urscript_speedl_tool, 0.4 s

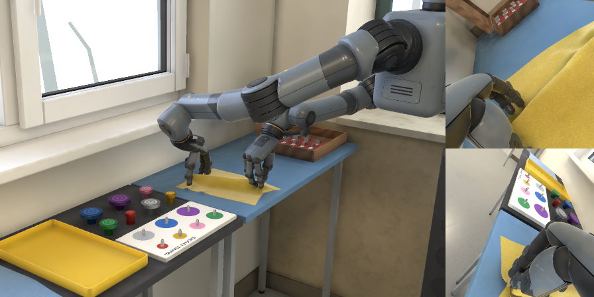R 122 582 1527, -1 100 0, -73 -1 -68, 0, tips 15 39 124, 23 46 123, 6 48 125, -14 43 56. L -60 602 1615, -1 100 2, -50 1 -87, 61, tips 17 -8 124, 27 -86 124, 6 -85 124, -13 -41 67. Base. Camera 618, 1 30 95, 100 -3 0

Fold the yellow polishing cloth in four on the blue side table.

speedl(in_tool([0.000, 0.000, 0.000, 0.00, 0.00, 0.00]), a=5) # right
rq_move(255) # right
set_thumb([0.000, 0.000, 0.000]) # right
set_index([0.000, 0.000, 0.000]) # right
set_middle([0.000, 0.000, 0.000]) # right
set_ring([0.000, 0.000, 0.000]) # right
speedl(in_tool([-0.001, -0.002, -0.008, 0.02, -0.01, 0.00]), a=5) # left
rq_move(92) # left
set_thumb([0.000, 0.000, 0.000]) # left
set_index([0.000, 0.000, 0.000]) # left
set_middle([0.000, 0.000, 0.000]) # left
set_ring([0.000, 0.000, 0.000]) # left
set_base([0.000, 0.000, 0.000])
